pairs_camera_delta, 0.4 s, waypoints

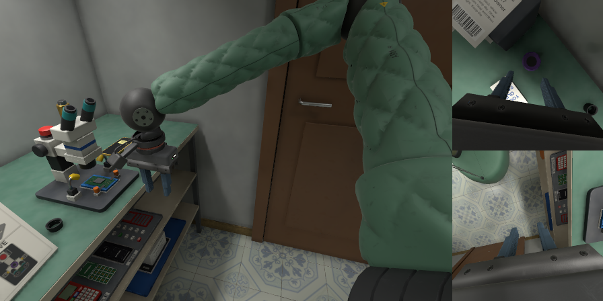R -171 96 549, -1 86 51, -96 -15 23, 40. L -872 336 204, -31 87 38, -33 -48 81, 57. Base. Camera 1299, 1 -86 -52

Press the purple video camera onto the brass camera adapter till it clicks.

R: position x=+0 y=+0 z=+0 rotation rx=+0.1 ry=-0.1 rz=+0.2 | L: position x=-22 y=+11 z=+2 rotation rx=+0.5 ry=-1.3 rz=+0.7 | base forward=+0 left=+0 turn_left=+0.0
